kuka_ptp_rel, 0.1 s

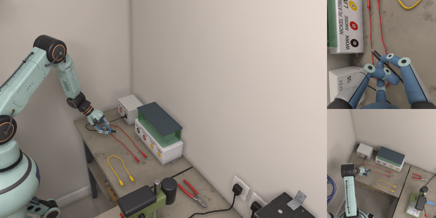R joints -29 45 115 -95 45 -21, 478 96 60, 51 -47 -72, -55 47 -69, 14, tips 0 29 103, 8 1 143, -8 1 143. Torso joints 280. Camera 50 -990 1047, 48 66 -58, 83 -55 6

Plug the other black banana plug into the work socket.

PTP_REL {A1 2.91, A2 -0.61, A3 0.87, A4 -6.74, A5 -1.48, A6 -2.98}
GRIP(0.0)
